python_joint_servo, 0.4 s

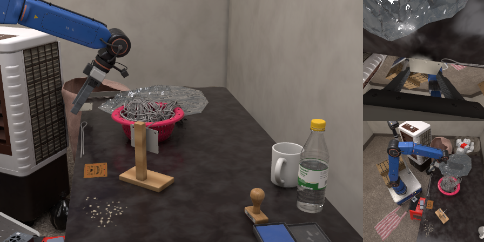R joints -60 16 96 9 101 14, 498 402 45, -41 -40 -82, 70 -71 0, 87. Camera 1749 -672 564, -55 76 -34, 81 59 0
arm.servo_j([-1.045, 0.284, 1.680, 0.152, 1.765, 0.252])
arm.gripper.move(0.087)

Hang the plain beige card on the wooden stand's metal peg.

arm.servo_j([-1.034, 0.280, 1.671, 0.152, 1.773, 0.250])
arm.gripper.move(0.084)
